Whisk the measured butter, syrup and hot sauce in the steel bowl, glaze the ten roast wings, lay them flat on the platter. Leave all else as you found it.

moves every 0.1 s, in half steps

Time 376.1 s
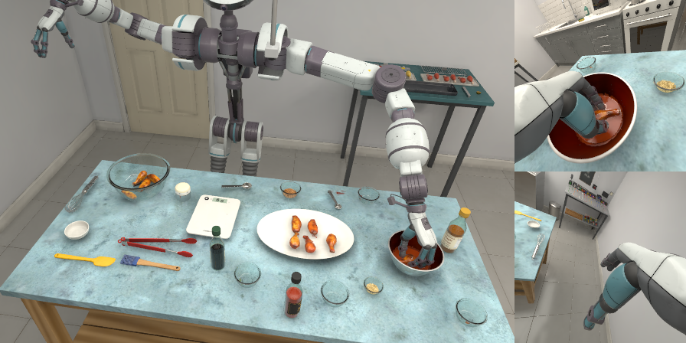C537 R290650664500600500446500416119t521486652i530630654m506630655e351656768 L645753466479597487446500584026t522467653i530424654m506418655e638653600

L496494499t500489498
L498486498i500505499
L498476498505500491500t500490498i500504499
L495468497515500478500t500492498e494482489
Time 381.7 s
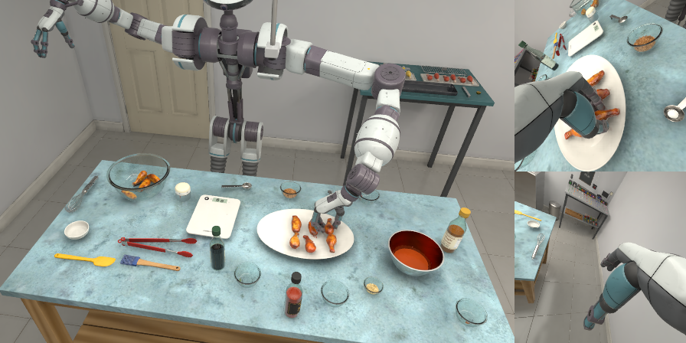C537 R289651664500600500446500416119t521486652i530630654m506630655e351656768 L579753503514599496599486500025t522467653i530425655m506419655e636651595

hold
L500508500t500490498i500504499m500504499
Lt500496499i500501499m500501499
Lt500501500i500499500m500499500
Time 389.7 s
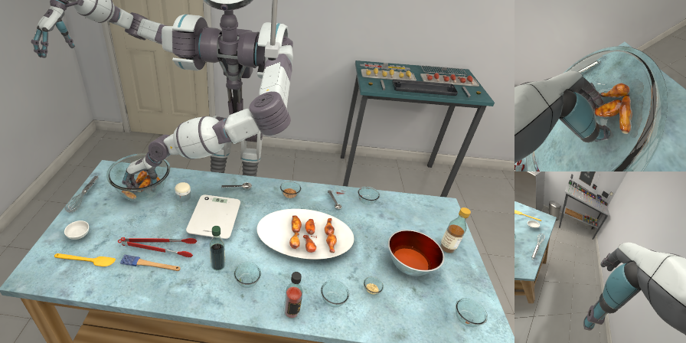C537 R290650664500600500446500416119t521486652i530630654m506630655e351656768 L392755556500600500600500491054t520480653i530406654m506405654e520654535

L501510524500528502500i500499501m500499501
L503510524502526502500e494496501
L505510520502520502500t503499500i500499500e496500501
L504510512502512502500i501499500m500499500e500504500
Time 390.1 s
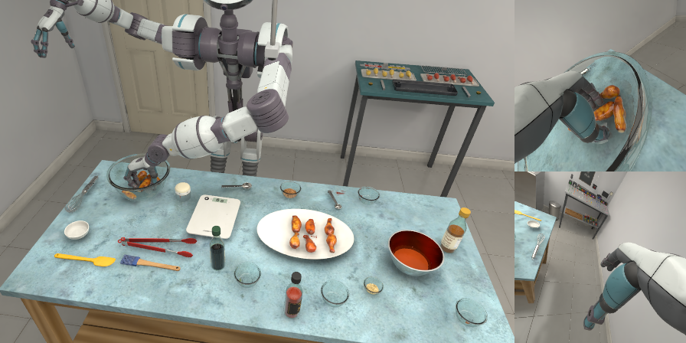C537 R290650664500600500446500416119t521486652i530630654m506630655e351656768 L392755560499600500597501476055t519480653i529405655m506404655e518651535

Lt504499500e502508500
hold
Lt505499500
Li500501500
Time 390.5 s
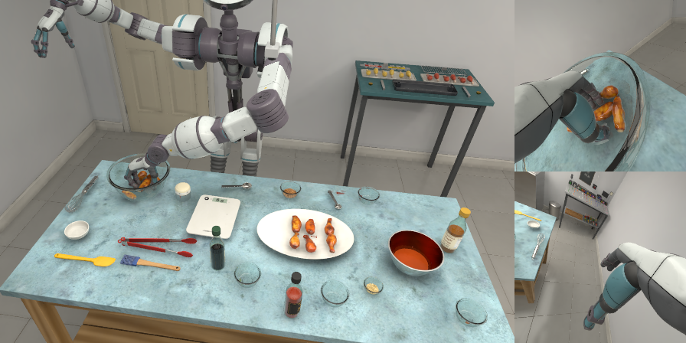C537 R290650664500600500446500416119t521486652i530630654m506630655e351656768 L392755560499600500597501475055t521479653i530404655m506404655e518651535

Lt502497501i500504500m500504500
Lt501496501i500506500m500505500
Li500506500m500505500
Lt500495500i500506500m500505500
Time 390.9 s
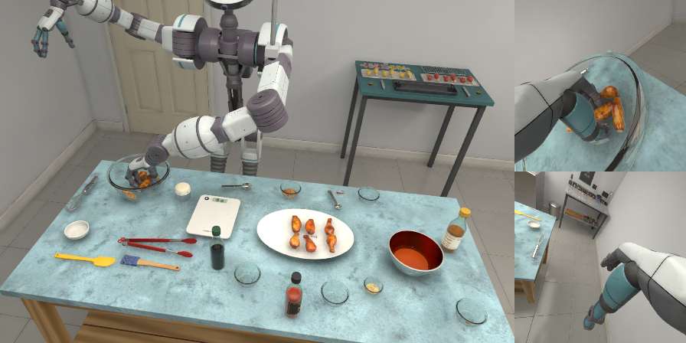C537 R290650664500600500446500416119t521486652i530630654m506630655e351656768 L393755560500600500597501475048t521478654i530410655m506409655e518651535

Lt501494500i500506500m500505500
Li500506500m500505500
Lt501494500i500503500m500505500
Lt501492500i500500499m500505500
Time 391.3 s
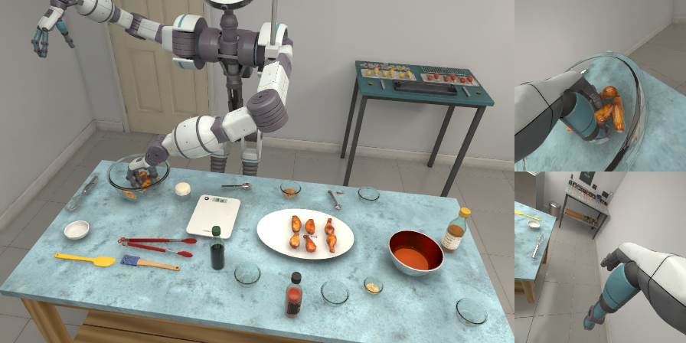C537 R290650664500600500446500416119t521486652i530630654m506630655e351656768 L393755560500600500597500475042t521478654i530415655m506415655e518651535

Lm500505500
Lt501491499m500505500
Lt501491499i500499500m500505500
Lt501491499i500499500m500505499
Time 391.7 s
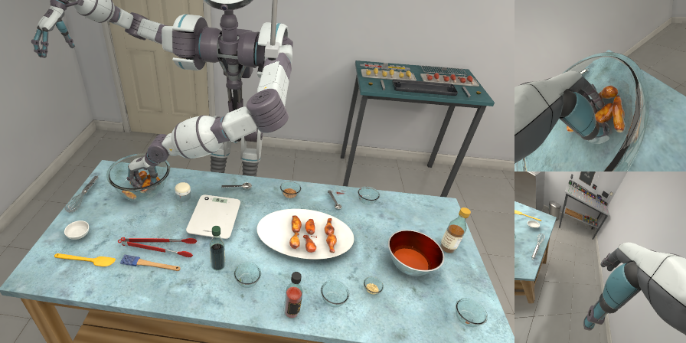C537 R290650664500600500446500416119t521486652i530630654m506630655e351656768 L393755560500600500597500475035t521473654i530414654m506421655e518651535

Lm500506500
Lt500497499m500501499
Lt500494499i500502500m500501499
Lt501490498i500504499m500502498
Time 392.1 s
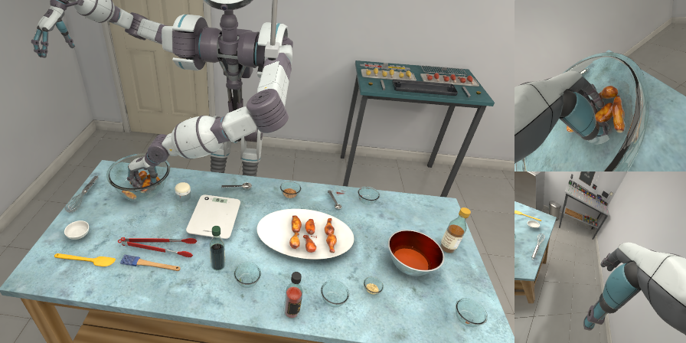C537 R290650664500600500446500416119t521486652i530630654m506630655e351656768 L393755560500600500597500475033t521472653i530415654m506422654e518651535

Lt501488498i499505499
Lt501489498
Lm500503499
L500506500i500503500m500504499
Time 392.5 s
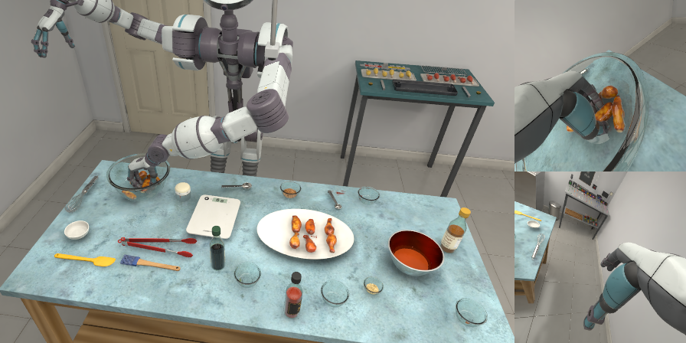C537 R290650664500600500446500416119t521486652i530630654m506630655e351656768 L393755560499600501597501475029t522469653i529416654m505422654e518651535

L500502500t500491499
L500496500
L500482500
L500462500t500491498i500505499m501506498
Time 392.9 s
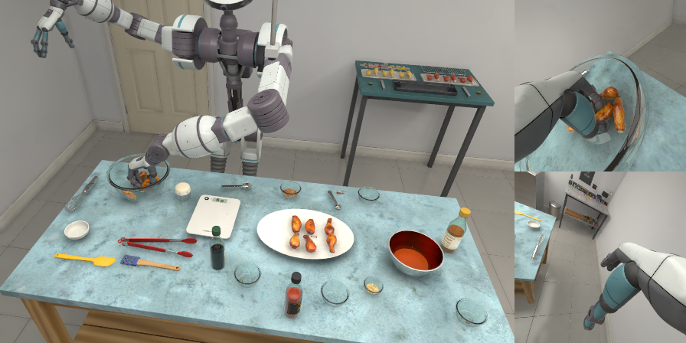C537 R289650664500600500446500416119t521486652i530630654m506630655e351656768 L393753560499600501597501475027t522467653i529416654m505422654e519651535

L500440500t499493499
L500424502t499495499i500503499m501505499e510450499
L498414498m500505499e508442499
L492408497
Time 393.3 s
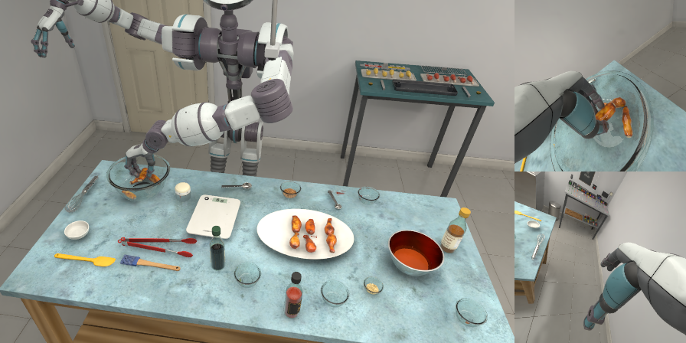C537 R290650664500600500446500416119t521486652i530630654m506630655e351656768 L392737560498600500597502475027t522468653i529418654m506423655e521641534

L475414491500500498500t499493499
L453424484
L441444482e454480506
L441466482
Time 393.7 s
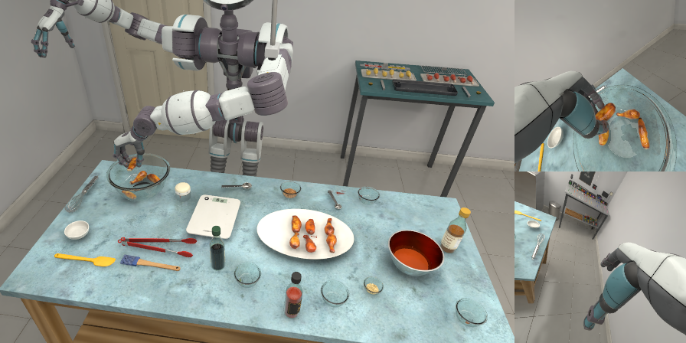C537 R290650664500600500446500416119t521486652i530630654m506630655e351656768 L384723557499600500597501475027t521468654i529418654m506423655e517635535

L456482488
hold
hold
L502498500
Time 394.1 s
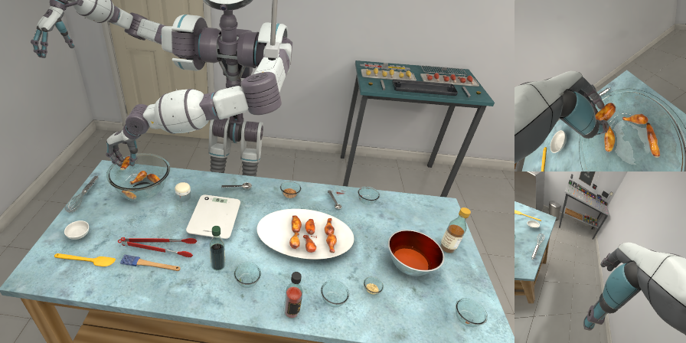C537 R289650664500600500446500416119t521486652i530630654m506630655e351656768 L380721556499600500597501475027t521468654i529418654m506423655e512635536

hold
L504502499500498500500
L531502490500494500500
L563502477500488500500t498494498e562476495
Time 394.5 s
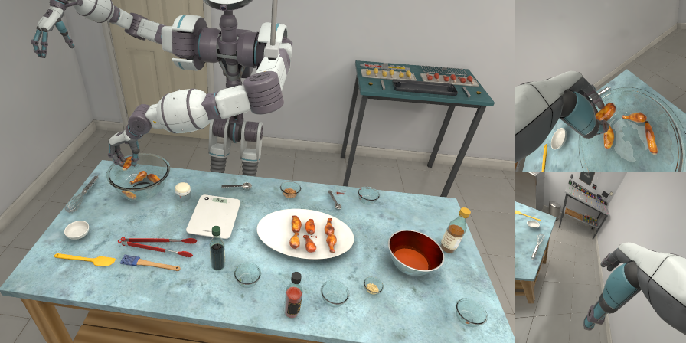C537 R289651664500600500446500416119t521486652i530630654m506630655e351656768 L383721555499600500597501478027t521468654i529418654m506423655e514635535

L600500464500482500500e594466495
L622500461500478500500e613464498
L631502457500478500500t499493499e626472503
L629502458500478500500t499492499i501503500m501506498e627476511
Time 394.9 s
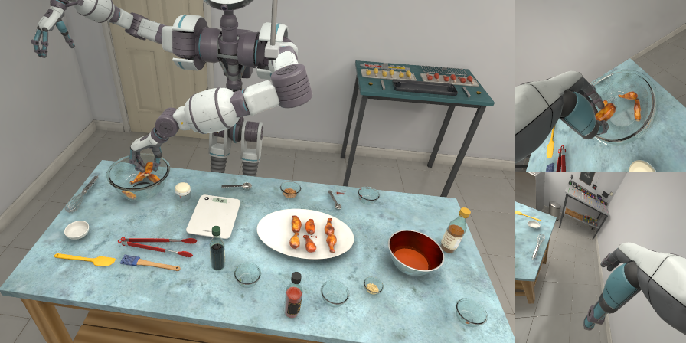C537 R290650664500600500446500416119t521486652i530630654m506630655e351656768 L407721547498600499600502492026t520467653i529418654m506424655e536628535

L627502456500476500500t500491498m501506497e628482516
L627504456500476500500t502492498i500504499m500503499e628486522
L629504456500476498500i499503500m500501500e627492529
L629500456500478498500t501503502i500499501m499500502e626496537
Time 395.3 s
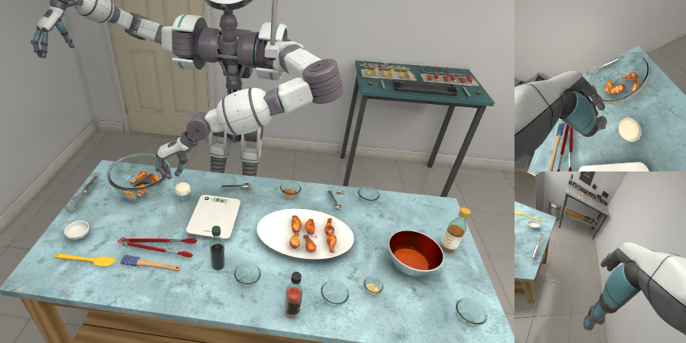C537 R289650664500600500446500416119t521486652i530630654m506630655e351656768 L433722538498600499600502509011t521457651i530422653m506429653e562625539

L629500456500478500500t500503502i500500501m500502501e625498543
L629502458500476500500t500501502i500502501m500503501e622502550
L600504468502482498500t500497500m500505500
L550498481500490498500t500495500i500504500m500505500
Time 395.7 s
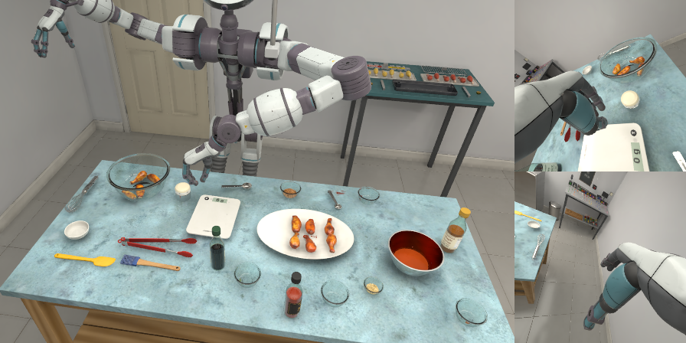C537 R290650664500600500446500416119t521486652i530630654m506630655e351656768 L456722531497600499597503523010t521459653i530424655m506433654e586626549

Lt500495500i500505500
L496502499500500498500i500505500
L496500499t500496500i500505500
Lt500496500i500505500
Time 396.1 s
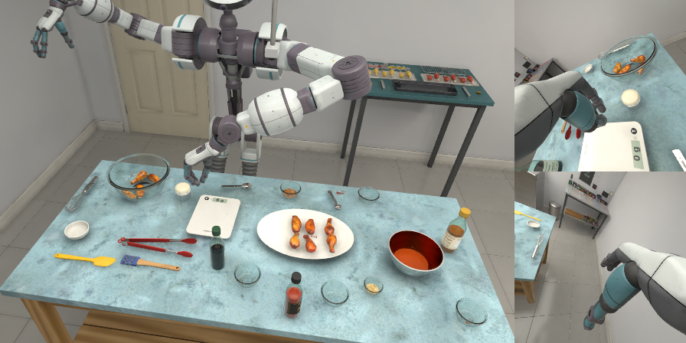C537 R289651664500600500446500416119t521486652i530630654m506630655e351656768 L456722530498600499597502523001t521454653i530430655m506435654e587626549

Lt500496500i500505500
L500500500t500501500i501500500m500495500
L477500505t500506500i500495500m500491500
L445502512t500509500i500491500m500489500
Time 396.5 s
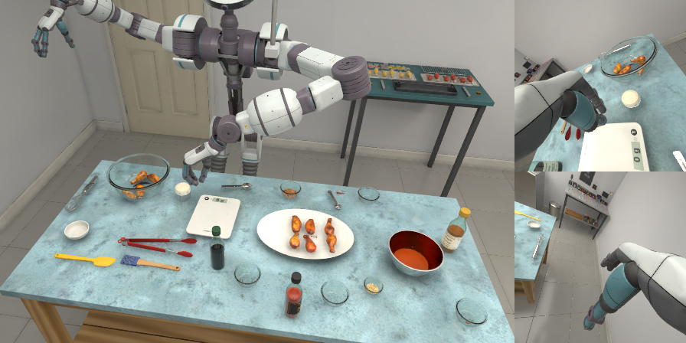C537 R290650664500600500446500416119t521486652i530630654m506630655e351656768 L453722531498600499597502523005t521455653i530429655m506429654e586626549

L412502518500498500500t500511500i500489500m500489500e420504463
L390502523t500511500i500489500m500489500e399504458
L379502527500498498500t500512500i500488500m500489500e387508457
L377500527t500512500i500489500m500489500e382514462
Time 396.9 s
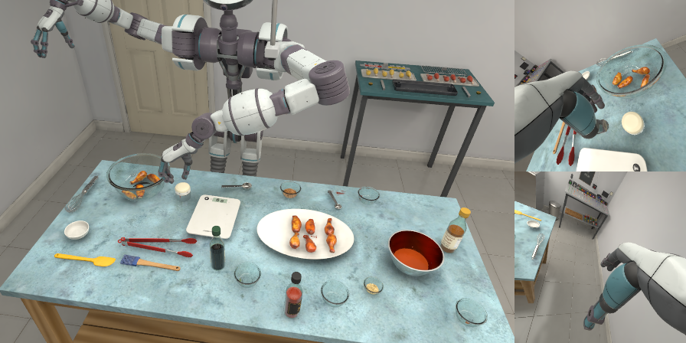C537 R289650664500600500446500416119t521486652i530630654m506630655e351656768 L431722535499600499597501524033t521469653i530415655m506415654e567627541

L377500527498498500500t500510500i500490500m500490500e380514468
L377502527498496502500t500507500e381516474
L376502525e378516483
L376500525498498500500e379516489
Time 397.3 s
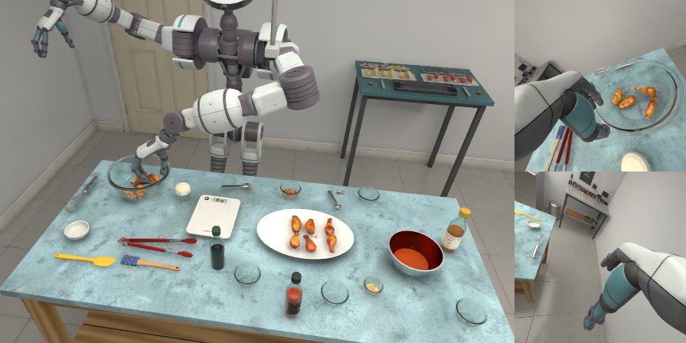C537 R290650664500600500446500416119t521486652i530630654m506630655e351656768 L407723541499600499597501526049t521477653i530407655m506407654e543630535

L380500525498498500500e382514494
L386502524e387516500
L406502519498498500500e408514505
L429498514e432510505
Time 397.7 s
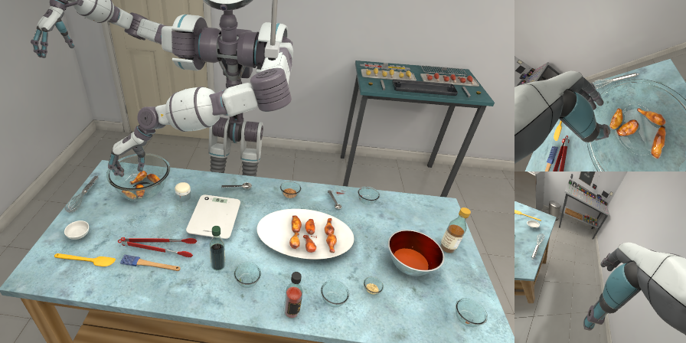C537 R289650664500600500446500416119t521486652i530630654m506630655e351656768 L385723545500600498596500527050t521477653i530407655m506407654e520632535

L461500510e462508503
L486502502e488506500
hold
hold
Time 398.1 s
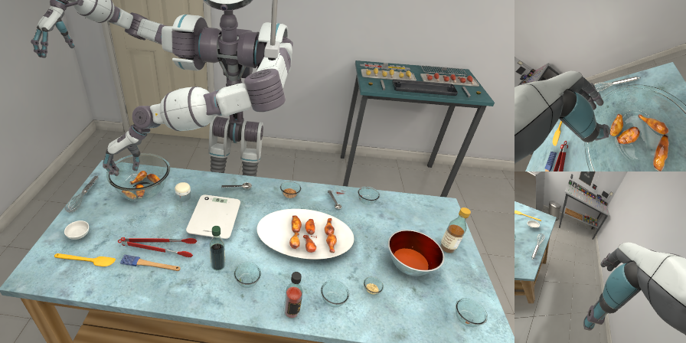C537 R290650664500600500446500416119t521486652i530630654m506630655e351656768 L382723546500600498596501528050t521477653i530407655m506407654e515633535

hold
L513524520500502502500t500499500i500501500m500501500
L524548541501504504500
L536570556503506504500e523554495
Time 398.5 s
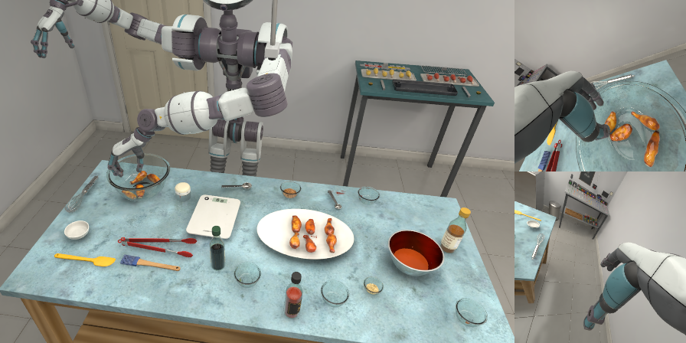C537 R289651664500600500446500416119t521486652i530630654m506630655e351656768 L385729551498600498597502526048t521476653i530408655m506408654e517637535

L535572552503506504500e522556497
L526576539e514560498
L511580523e504566499
L501570508e496556503
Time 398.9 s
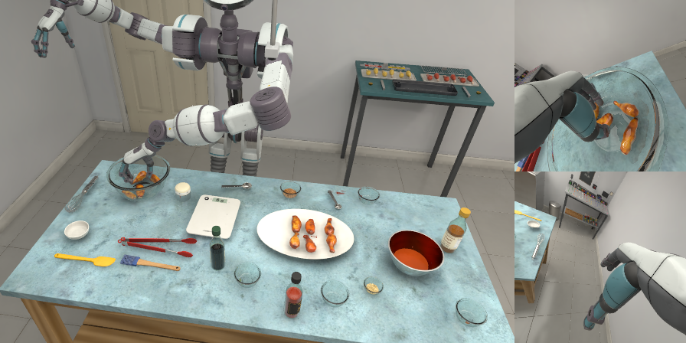C537 R290650664500600500446500416119t521486652i530630654m506630655e351656768 L389745558497600499597503524048t521476653i530408655m506408654e520649534

L498556502e495544505
L498544500e496532503
L500536502e496528503
L500518500e498516500
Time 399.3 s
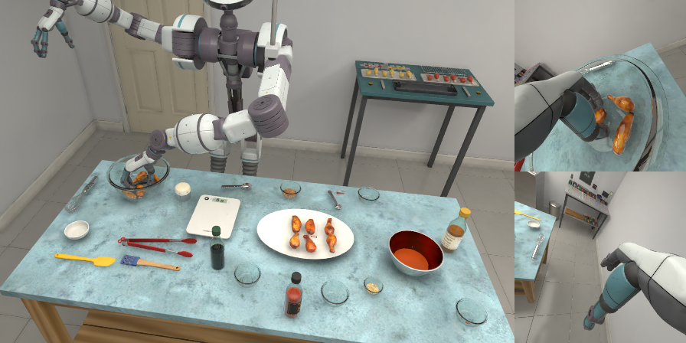C537 R289650664500600500446500416119t521486652i530630654m506630655e351656768 L389753558497600499597503524048t521476653i530408655m506408654e519656535

Le500504500
hold
hold
L500500500
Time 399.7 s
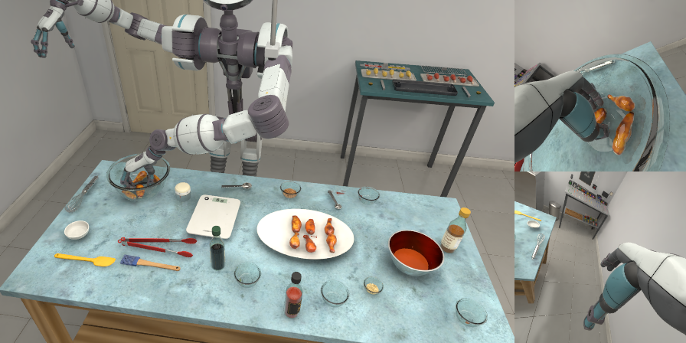C537 R289650664500600500446500416119t521486652i530630654m506630655e351656768 L389753558497600499597503524048t521476653i530408655m506408654e519657535

L500504500
L500506500
L500508500
hold
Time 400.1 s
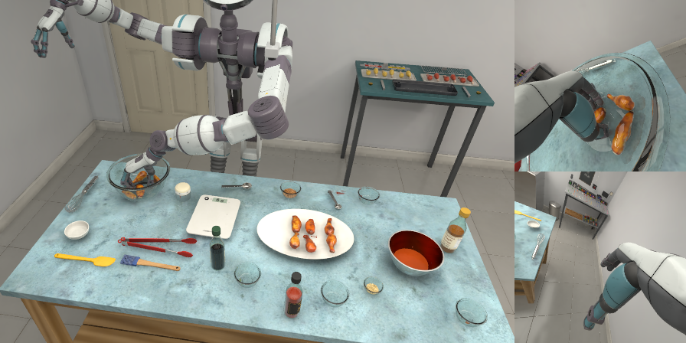C537 R290650664500600500446500416119t521486652i530630654m506630655e351656768 L389754558497600499597503524048t521476653i530408655m506408654e519658535

hold
hold
hold
hold
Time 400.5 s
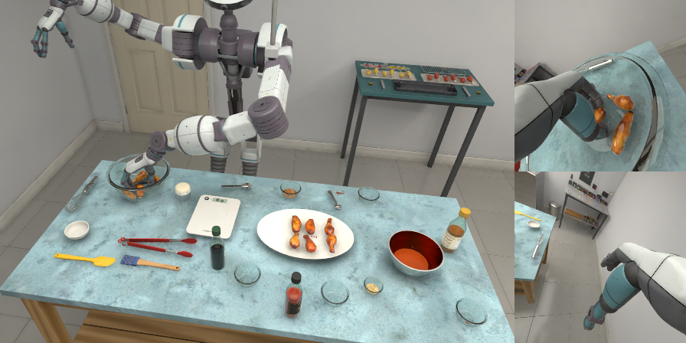C537 R289650664500600500446500416119t521486652i530630654m506630655e351656768 L389754558497600499597503524048t521476653i530408655m506408654e519658535

L500502500
L505504495
L511506490500498500500
L511506490
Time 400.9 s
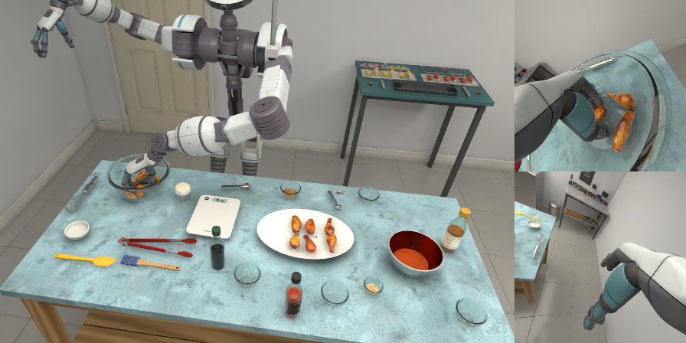C537 R289650664500600500446500416119t521486652i530630654m506630655e351656768 L390755557497600499597503525047t522476653i530408655m506408654e520658535

L505504495500498500500
hold
Lm500499501
Lt499502501
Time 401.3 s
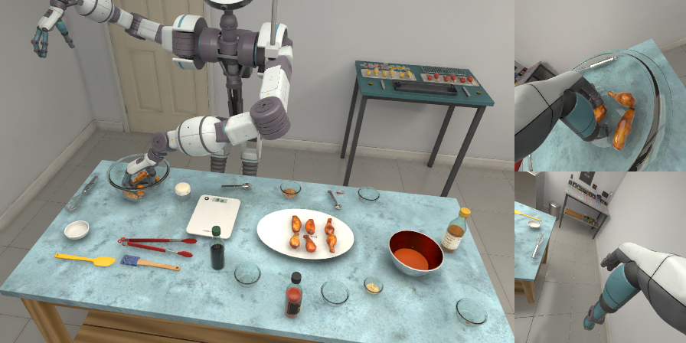C537 R289650664500600500446500416119t521486652i530630654m506630655e351656768 L390755556497600499597503525047t522475653i530408655m506408655e520658535

Lt499498500i500504500m500503500
Lt499496500i500505500m500506500
Lt499495500i500505500
Li500505500m500505500
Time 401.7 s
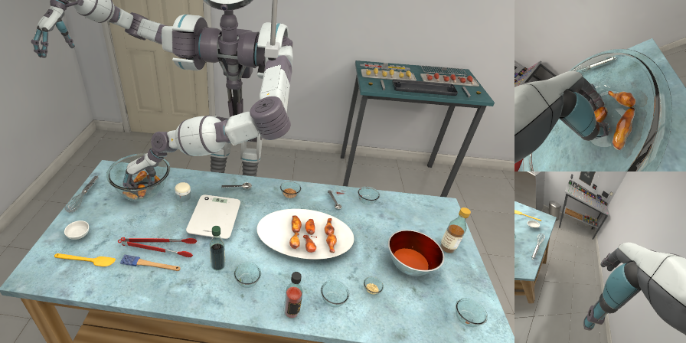C537 R290650664500600500446500416119t521486652i530630654m506630655e351656768 L390755556497600499597503525039t522473653i530413655m506413655e520658535

Lt500496500i500505500m500506500
Lt500495500i500505500m500506500
Lt500495500i500505500m500506500
Lt500495500i500505500m500506500
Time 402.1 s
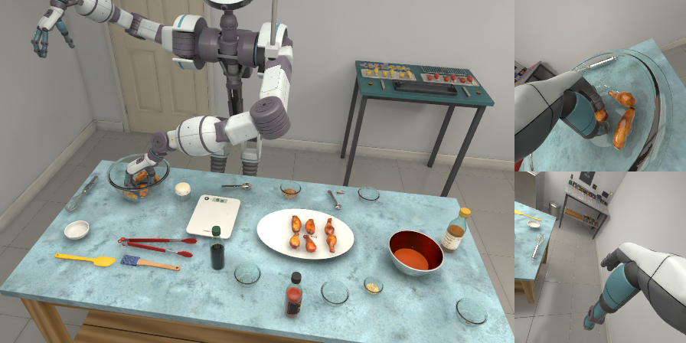C537 R290650664500600500446500416119t521486652i530630654m506630655e351656768 L390755556497600499597503525030t522470654i530420655m506419655e520658535

Lt500499500i500505500m500501500
Li500505500m500500499
Lt500496499i500501500m500503499
Lt500492499i500502499m500504499
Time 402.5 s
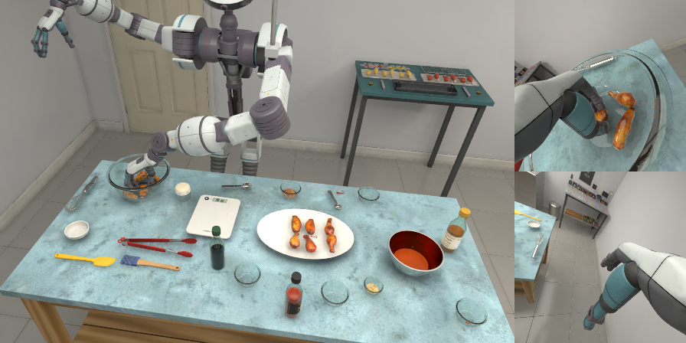C537 R290650664500600500446500416119t521486652i530630654m506630655e351656768 L390755556497600499597503525029t522470654i530422655m506420655e520658535

Lt500488498i500504498m500505499
Lt500487497i500505498
Li500506498m500505498
L500502498
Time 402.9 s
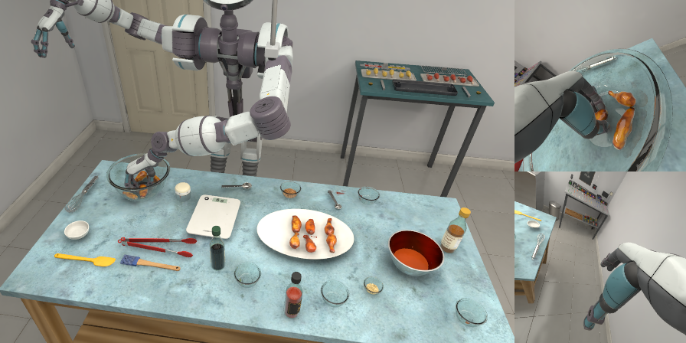C537 R290650664500600500446500416119t521486652i530630654m506630655e351656768 L390755556497600499597503525026t522468653i530423654m506421655e520658535

L500496498
L500490498
L500476500t500492499i499504499m500504499
L500460502e504466497
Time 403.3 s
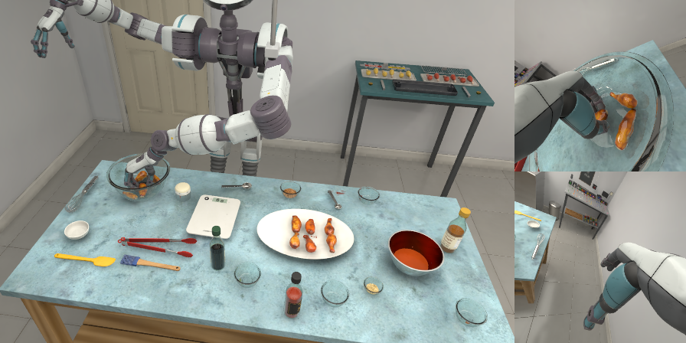C537 R289650664500600500446500416119t521486652i530630654m506630655e351656768 L390752556497600499597503525026t522468653i530423654m506421655e521657535

L500440500e504450497
L500424498i500504499e504436497
L501414496e508428497
L505408489502500498500
